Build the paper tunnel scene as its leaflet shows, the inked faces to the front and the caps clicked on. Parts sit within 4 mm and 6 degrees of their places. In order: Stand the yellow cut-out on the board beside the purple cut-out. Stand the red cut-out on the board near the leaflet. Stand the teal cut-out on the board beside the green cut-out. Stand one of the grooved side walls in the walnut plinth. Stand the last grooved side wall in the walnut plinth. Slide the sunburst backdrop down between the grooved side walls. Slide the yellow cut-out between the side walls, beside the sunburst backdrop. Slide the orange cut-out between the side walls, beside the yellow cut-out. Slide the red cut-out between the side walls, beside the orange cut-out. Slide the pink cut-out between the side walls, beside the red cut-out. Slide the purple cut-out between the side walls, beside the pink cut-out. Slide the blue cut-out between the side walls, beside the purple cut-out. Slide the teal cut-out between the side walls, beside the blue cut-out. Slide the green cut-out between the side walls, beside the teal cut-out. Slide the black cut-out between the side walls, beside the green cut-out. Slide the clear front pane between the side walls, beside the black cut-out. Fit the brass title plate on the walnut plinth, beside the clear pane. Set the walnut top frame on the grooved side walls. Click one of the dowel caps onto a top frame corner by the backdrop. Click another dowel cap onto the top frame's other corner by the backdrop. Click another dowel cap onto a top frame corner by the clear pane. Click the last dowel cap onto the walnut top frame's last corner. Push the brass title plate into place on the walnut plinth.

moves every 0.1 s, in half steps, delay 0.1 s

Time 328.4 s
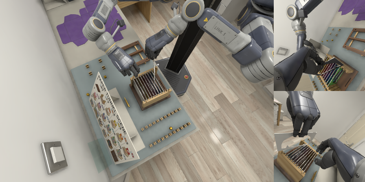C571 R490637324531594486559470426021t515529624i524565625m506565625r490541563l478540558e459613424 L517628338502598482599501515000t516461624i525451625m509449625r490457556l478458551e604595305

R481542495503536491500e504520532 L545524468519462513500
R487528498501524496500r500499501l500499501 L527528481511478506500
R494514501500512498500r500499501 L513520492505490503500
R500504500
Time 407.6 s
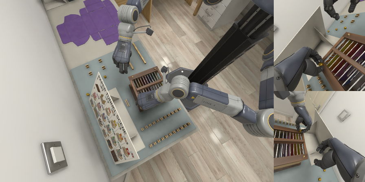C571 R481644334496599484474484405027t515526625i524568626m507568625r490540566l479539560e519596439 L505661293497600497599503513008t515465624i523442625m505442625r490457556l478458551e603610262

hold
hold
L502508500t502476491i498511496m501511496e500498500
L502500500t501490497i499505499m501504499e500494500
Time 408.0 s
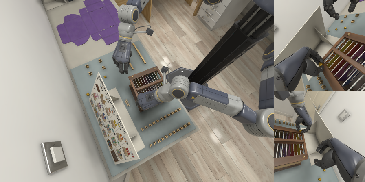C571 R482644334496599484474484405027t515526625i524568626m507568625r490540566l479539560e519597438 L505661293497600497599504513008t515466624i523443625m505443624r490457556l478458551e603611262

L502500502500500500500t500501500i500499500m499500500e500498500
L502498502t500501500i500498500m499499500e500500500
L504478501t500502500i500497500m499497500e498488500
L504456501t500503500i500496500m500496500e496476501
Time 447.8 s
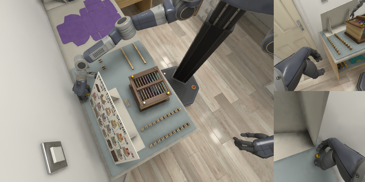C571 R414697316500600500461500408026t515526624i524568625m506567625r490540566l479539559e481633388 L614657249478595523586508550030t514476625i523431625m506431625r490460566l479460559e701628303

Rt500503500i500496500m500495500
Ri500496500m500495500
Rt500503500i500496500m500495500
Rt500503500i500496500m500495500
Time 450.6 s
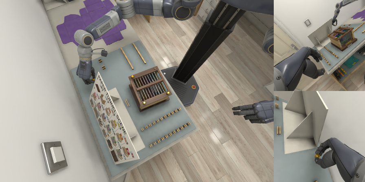C571 R433669332500600500475500403010t514531624i524556625m506557625r490543556l478542551e482625417 L607638280471596506594527520030t514476625i523431625m506431625r490460566l479460559e707630314

R618480544500462498500e534514563 L493476542491512504500
R620478535500460498500e531510551 L495482531492510503500
R622476533500458498500e528506542 L497488519496506503500
R622478533500456500500e527506538 L499494508
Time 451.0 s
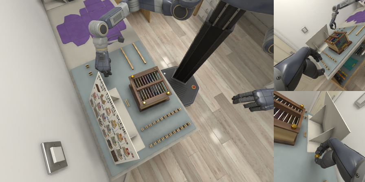C571 R458665341500600500503500400010t514531624i524556625m506557625r490543556l478542551e489628432 L606633288469595502595531511030t514476625i523431625m506431625r490460566l479460559e708629315

R622478533500456500500e526506534
R622476533500456498500e523502526 L502500502
R622476533500458498500
R621478531500458498500
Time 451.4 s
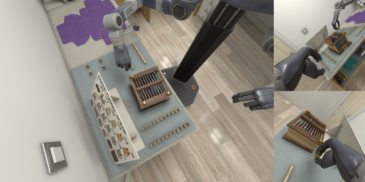C571 R484660348499600500534500406010t514531624i524556625m506557625r490543556l478542551e496629441 L606633288469595502595531510030t514476625i523431625m506431625r490460566l479460559e708629315

R621478531500458498500e515500516
R621476531500456498500
R611476509500456500500
R592476469500454500500e442484435
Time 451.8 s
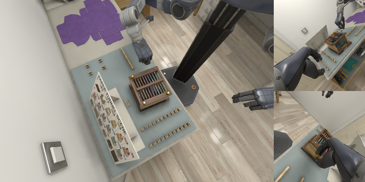C571 R510656354499600500561500421010t514531624i524556625m506557625r490543556l478542551e500629445 L606633288469595502595531510030t514476625i523431625m506431625r490460566l479460559e708629315

R566488450502462498500e431478419
R535510457500476498500
R514518475498488498500
R507508493
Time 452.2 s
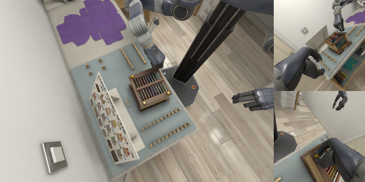C571 R522655345499600500578501438010t514531624i524556625m506557625r490543556l478542551e488626432 L605633288469595502595531510030t514476625i523431625m506431625r490460566l479460559e708630315

hold
hold
R500500500500500500500
hold
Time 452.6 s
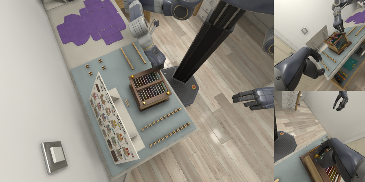C571 R522656344500600500579500439010t514531624i524556625m506557625r490543556l478542551e488627430 L606633289469595502595531510030t514476625i523431625m506431625r490460566l479460559e708630315

hold
hold
L502498502
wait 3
R500502502
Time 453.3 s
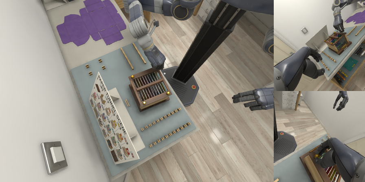C571 R522656344500600500579500439010t514531624i524556625m506557625r490543556l478542551e488627430 L606633288469595502595531510030t514476625i523431625m506431625r490460566l479460559e708630315

R500508500498500498500
R500508500
R500506502t501513496i499495498
R500504502
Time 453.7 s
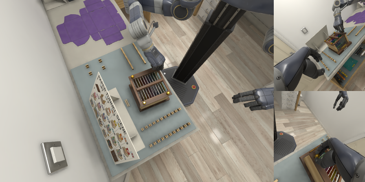C571 R522657344501600499579499439010t514531624i524556625m506557625r490543556l478542551e489629430 L606633288469595502595531510030t514476625i523431625m506431625r490460566l479460559e708630315

R502504502
R502504502
hold
hold
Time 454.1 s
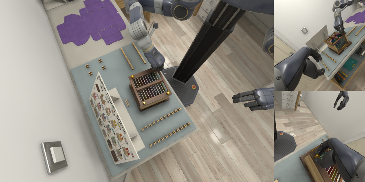C571 R522658344501600499579499439010t514532624i524556625m506557625r490543556l478542551e489629430 L606633288469595502595531510030t514476625i523431625m506431625r490460566l479460559e708629315

R500498502
Rt501515496i499494498m500492497
R500502502t502524491i498490496m499488494
R502506502t503527489i497488495m499486493
R502510502t503527489i497487495m499485493
R500510502
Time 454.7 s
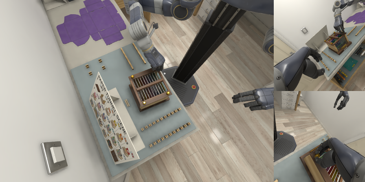C571 R522659344501600499579499439008t515533624i524556625m505557625r490543556l478542551e489630431 L606633288469595502595531510030t514476625i523431625m506431625r490460566l479460559e708630315

R500512502t502525490
R500516502m501485492
R498520502
R498520502500500500500
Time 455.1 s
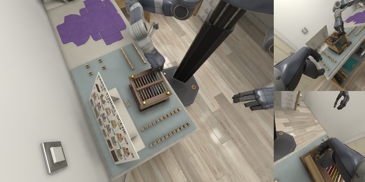C571 R522660344500600498579499438007t515535623i525555625m504558625r490543556l478542551e490631431 L606633288469595502595531510030t514476625i523431625m506431625r490460566l479460559e708629315

R496518503
R501514504i497491496
hold
R500500502500500500500t502526489i497489495m499486493
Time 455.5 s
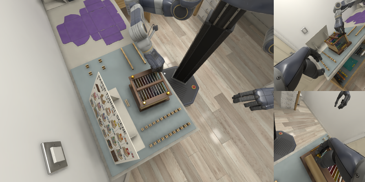C571 R522662344501600498579498438006t516534624i524553624m506557625r490543556l478542551e491632431 L606633288469595502595531510030t514476625i523431625m506431625r490460566l479460559e708629315

hold
hold
hold
hold
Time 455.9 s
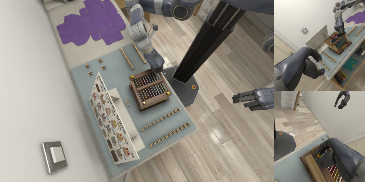C571 R522662344501600498579498438006t516534623i524553624m504557625r490543556l478542551e491632431 L606633288469595502595531510030t514476625i523431625m506431625r490460566l479460559e708630315

hold
R500498502t501523491i497490496m501487494
Rt500510497i499496499m501494498
R502498502t500499500i500501500m499500500
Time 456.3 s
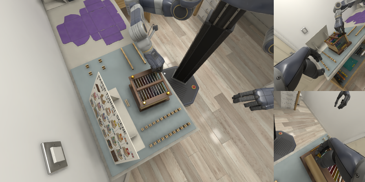C571 R522662344501600498579498438005t516535623i524553624m504558625r490543556l478542551e491632431 L606633288469595502595531510030t514476625i523431625m506431625r490460566l479460559e708629315

R502496502t500498500i500502500m499501500
R502484502t500498500i500503500m500502500
R502472502500498500500t500497500i500504500m500503500
R506474497497498496500t500493500i501511500m501507499r500499502l500499501
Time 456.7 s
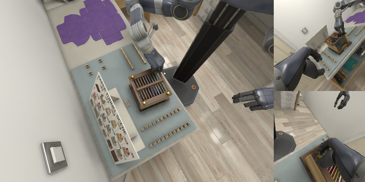C571 R522660344501600498579498438011t516532624i524555625m504560626r490543556l478542551e490631431 L606633288469595502595531510030t514476625i523431625m506431625r490460566l479460559e708629315

R509482492494500489500t499494500i500510500m501507499r500498506l501498505
R512492490491500485500t499498501m502504500r500499505l500499503
R513496492492500487500i499503501l501499505
R509498496495500493500r500500502l500499504
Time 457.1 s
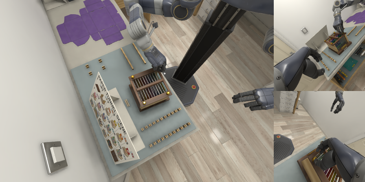C571 R524656342507600494579491439026t515526624i524566625m505567625r490541561l478540555e490633430 L606633288469595502595531510030t514476625i523431625m506431625r490460566l479460559e708629315

R504500499r500500502
Rr500500502
Rr500500502l501500501
Rr500500502
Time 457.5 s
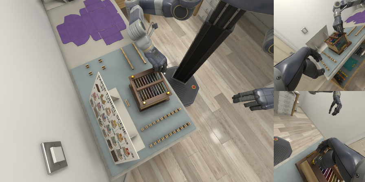C571 R525656341510599492578487439025t515527625i524567626m506567625r490541564l478539559e491635430 L606633288469595502595531510030t514476625i523431625m506431625r490460566l479460559e708629315

hold
R501500504r500499501
hold
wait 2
R500504502
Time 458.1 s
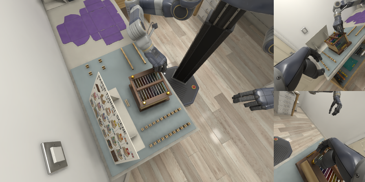C571 R525656341510599492578487439025t515527625i524567626m506567625r490540566l479539559e491635430 L606633288469595502595531510030t514476625i523431625m506431625r490460566l479460559e708629315

R502508500
R502512500t500499500
R502514500e503502504
R502518500
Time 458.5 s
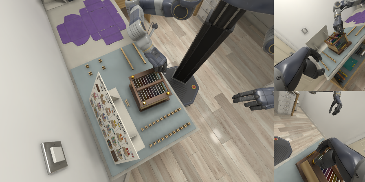C571 R525657341510599492578487439025t515527624i524567626m506567625r490540566l479539559e491635430 L606633288469595502595531510030t514476625i523431625m506431625r490460566l479460559e708629315

R504522499500500498500
R500500500500500500500t501498501
Rt501498501
hold
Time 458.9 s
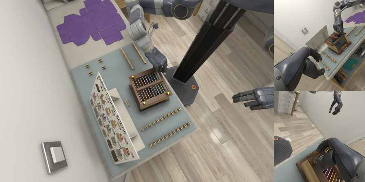C571 R525657342509599493578488439025t514527624i524567626m506567625r490540566l479539559e491634430 L606633289469595502595531510030t514476625i523431625m506431625r490460566l479460559e708630315

hold
hold
R500502502500500498500
hold
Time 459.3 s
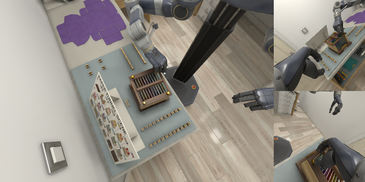C571 R525657341510599492578488439026t515526624i524567626m506567625r490540566l479539559e491635430 L606633288469595502595531510030t514476625i523431625m506431625r490460566l479460559e708629315

R500502502500500498500t501500500 Le491516495
Le473546486
Le460566481
Le451568478
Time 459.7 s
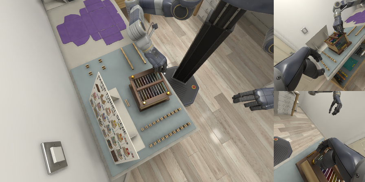C571 R525657341511599492578487439026t515526624i524567626m506567625r490540566l479539559e491635430 L606633288469595502595531510030t514476625i523431625m506431625r490460566l479460559e706634314

Le447564477
Le443558478
Le442552480
Le440548480
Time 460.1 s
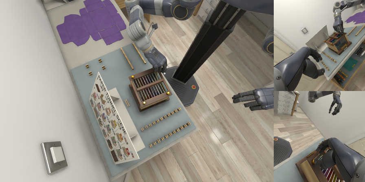C571 R525657341511599492578487439026t515526624i524567626m506567625r490540566l479539559e491635430 L606633288468595502594531511030t514476625i523431625m506431625r490460566l479460559e694648310

R500500502 L499502504t501496500i500502500m500503500e438544485
R500486502 L484514513499500506500t501494500i500504500m500505500e445552512
R500472502 L466532524501502516500t500494500m500505500e452562547
R499464504 L455542534500502522500t500495500i500504500m500505500e453570577
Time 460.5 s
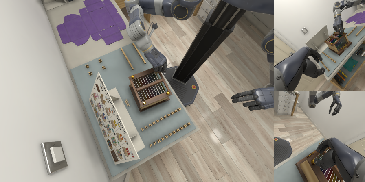C571 R525656341511599492578487439026t515526624i524567626m506567625r490540566l479539559e491634430 L604634289467594502594533511024t515473625i523433625m506433625r490460566l479460559e681659309

R499464506 L450546539500502524500i500504500m500504500e434576599
R499468508 L450546539500502524500i501500500m500501500e409574614
R498476513 L455542534500500522500t501491497i500503499m500504498r500500499l500500499e396558614
R495484519 L461536529499500518500t500499500i500500501m500501500r500500501l500501500e385540610
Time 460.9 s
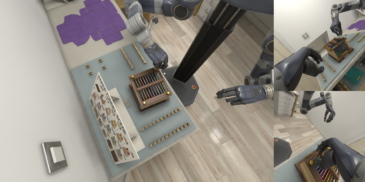C571 R525648342511599492578487439026t515526624i524567626m506567625r490540566l479539559e489630430 L593644297451587504587549509015t515468625i524437625m506438625r490460566l479460559e667675329

R494486523 L464532527499500516500t500493498i499504499m500504499r500500499l500500499
R496486525 L464530529501502518500t501487496i499507498m499506498r500500497l500500498
R495486529 L463534529501502518500t500504501i500501500m500499501r500500501l500500501e349472610
R493486538 L459538532499502518500r500500502
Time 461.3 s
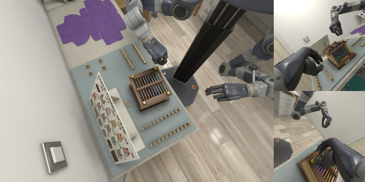C571 R524645346511599492578487439026t515526624i524567626m506567625r490540566l479539559e491629433 L584651303439579504579560509001t516459622i523442624m506443624r490460564l479461558e637680354

R491486542 L457542534502502520500
R492484548 L453544535502502522500
R490480559e536498544 L441558543501502528500m500499500e447430589
R487478565e541496548 L430572553500502533500e438418576
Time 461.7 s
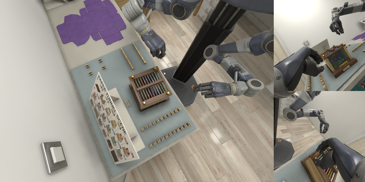C571 R521642355511599492578486439026t515526624i524567626m506567625r490540566l479539559e496630440 L573660310427569506569572509012t515467624i523440625m506440625r490460566l479461560e615668376

R487480563e537504536 L423574556500502536500e438424550
R489482551e527524515 L420572555500502536500e459450523
R492486536e516534497 L426570550500502535500e483480509
R496492523e506530491 L435562544499502531500e497500496
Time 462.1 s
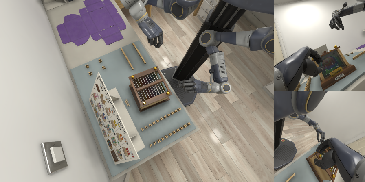C571 R518638369511599492578486439026t515526624i524567626m506567625r490540566l479539559e504632448 L556675322412547507547588509013t515467625i523440625m506439625r490460566l479461560e604653387

R500496512e503516493 L451548535500500522500
L470532524500500514500
L488514510
R504500499 L498504502
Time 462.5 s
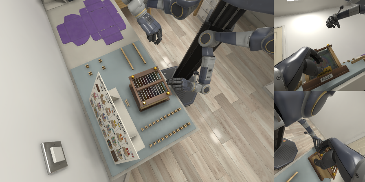C571 R517637372511599492578486439026t515526624i524567626m506567625r490540566l479539559e505636446 L544685330405530508530595509013t515467625i523440625m506439625r490460566l479461560e603654386

hold
hold
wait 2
R504498499
hold
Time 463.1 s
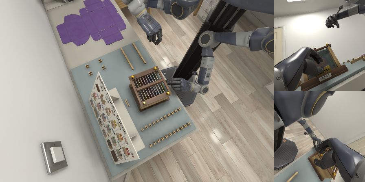C571 R517637372511599492578487439026t515526624i524567626m506567625r490540566l479539559e505636446 L543686330405530508530595509013t515467625i523440625m506439625r490460566l479461560e603654386

hold
L491502497
L482504493
L480506491
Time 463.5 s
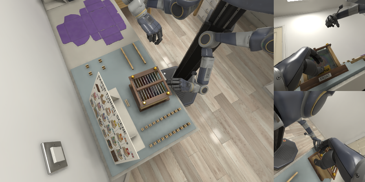C571 R518637372511599492578487439026t515526624i524567626m506567625r490540566l479539559e505636446 L542686330405530508530595509013t515467625i523440625m506439625r490460566l479461560e603654386

L482506493
L489502494
L495500497
L498500498
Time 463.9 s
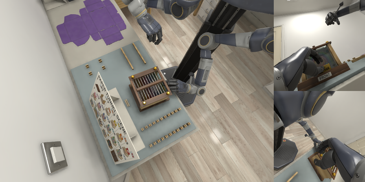C571 R517637372511599492578487439026t515526624i524567626m506567625r490540566l479539559e505636446 L538687328405530508530595509013t515467625i523440625m506439625r490460566l479461560e602655384

L498500498
hold
L502498500
L515494505
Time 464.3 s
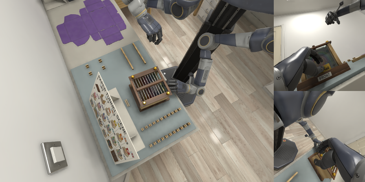C571 R517637372511599492578487439026t515526624i524567626m506567625r490540566l479539559e505636446 L537687328405530508531595509013t515467625i523440625m506439625r490460566l479461560e602655383

L526492512
L520494509
L509498503
L502500502
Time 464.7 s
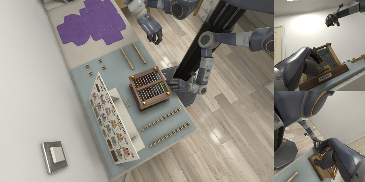C571 R518637372511599492578487439026t515526624i524567626m506567625r490540566l479539559e505636446 L541686329405530508531595509013t515467625i523440625m506439625r490460566l479461560e603655385

hold
Lt500504500i500495500m500496500
L502500502505504495500t500508500i500491500m500492500
L503500504510508490500
L505500503510508488500
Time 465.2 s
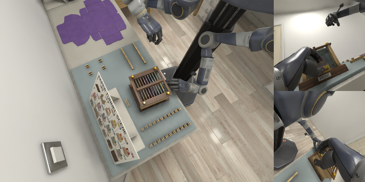C571 R517637372511599492578487439026t515526624i524567626m506567625r490540566l479539559e505636446 L541687329406532511533594511024t515473625i523433625m506433625r490460566l479461560e603655385

L505502503510508488500
L504502501512510488500
L502502502512510488500
L500504500510508488500e495500497
